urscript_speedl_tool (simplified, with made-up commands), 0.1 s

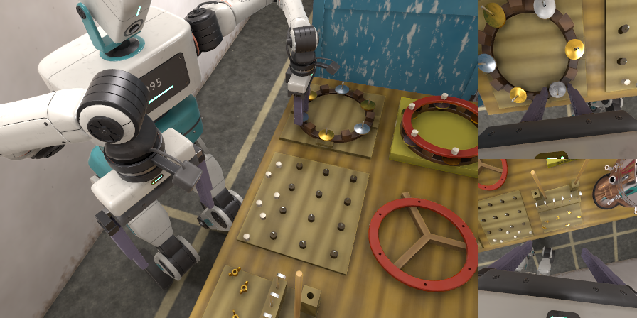R -157 502 287, 0 100 0, -69 0 -72, 128. L 107 785 821, 0 100 0, -38 0 -93, 51. Base. Camera 820, -8 76 64, 99 11 0

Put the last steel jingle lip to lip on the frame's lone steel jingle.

right: speedl(in_tool([0.000, 0.000, 0.000, 0.00, 0.00, 0.00]), a=5)
right: rq_move(0)
left: speedl(in_tool([-0.001, 0.000, -0.052, 0.00, 0.00, 0.00]), a=5)
left: rq_move(140)
set_base([0.000, 0.000, 0.00])
